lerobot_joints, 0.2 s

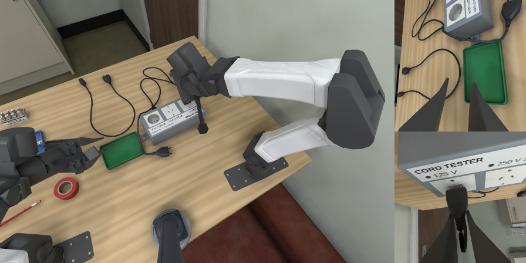R joints 32 -24 139 21 113 17, 340 -188 102, 76 2 -65, -7 100 -5, 17. L joints 28 -40 156 15 75 103, 263 95 114, 53 -57 -63, -70 13 -71, 30. Camera -97 -28 631, 48 -22 -85, -41 -91 0
{"right_j1.pos": 32.0, "right_j2.pos": -24.1, "right_j3.pos": 138.5, "right_j4.pos": 20.6, "right_j5.pos": 112.5, "right_j6.pos": 17.4, "right_grip.pos": 23, "left_j1.pos": 28.1, "left_j2.pos": -40.3, "left_j3.pos": 156.0, "left_j4.pos": 14.7, "left_j5.pos": 75.0, "left_j6.pos": 102.8, "left_grip.pos": 40}

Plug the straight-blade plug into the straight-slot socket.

{"right_j1.pos": 29.2, "right_j2.pos": -17.3, "right_j3.pos": 130.1, "right_j4.pos": 29.6, "right_j5.pos": 108.3, "right_j6.pos": 17.6, "right_grip.pos": 20, "left_j1.pos": 28.1, "left_j2.pos": -40.3, "left_j3.pos": 156.0, "left_j4.pos": 14.7, "left_j5.pos": 75.0, "left_j6.pos": 102.8, "left_grip.pos": 40}
